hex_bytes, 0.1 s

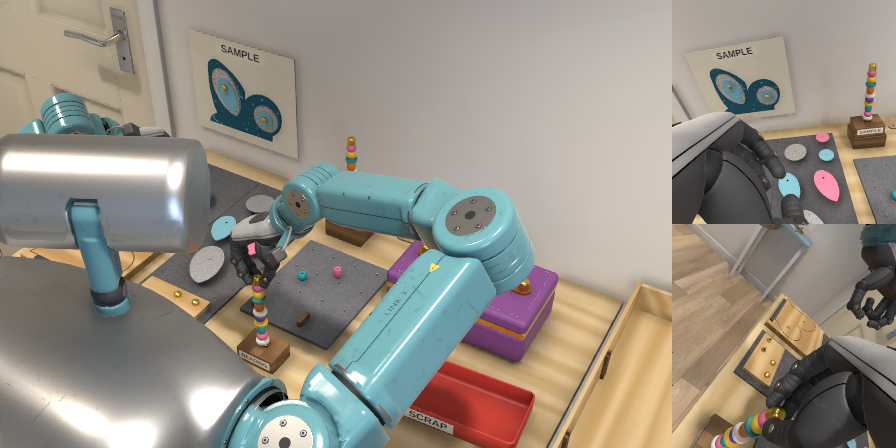R -121 853 973, 0 100 1, -79 0 61, 6, tips 15 37 123, 23 59 125, 6 57 125. L -267 806 1161, 49 87 -9, -19 0 -98, 10, tips 18 -29 106, 18 -65 108, 6 -44 74. Base. Camera 1026, 0 61 79, 100 0 0

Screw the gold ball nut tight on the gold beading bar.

8068067FE8037EB972FFF800800800800800800800800800800800800800800800E4F800800800800800800800800800800800800
